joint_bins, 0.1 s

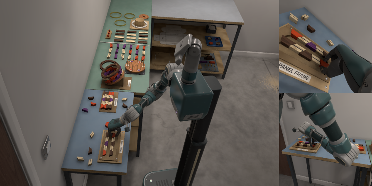R joints 6 31 -41 121 -7 -86 61, 430 -110 35, 3 -2 -100, 97 -26 3, 7, tips 16 31 124, 16 60 125, 7 45 63, -10 43 56, -22 42 51. Torso joints 827. Base. Camera 570 1023 1433, -18 -72 -67, -98 20 5

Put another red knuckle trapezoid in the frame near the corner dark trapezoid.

128 128 128 128 128 128 128 0 126 123 129 127 131 129 128 128 128 128 128 128 128 128 128 128 128 128 128
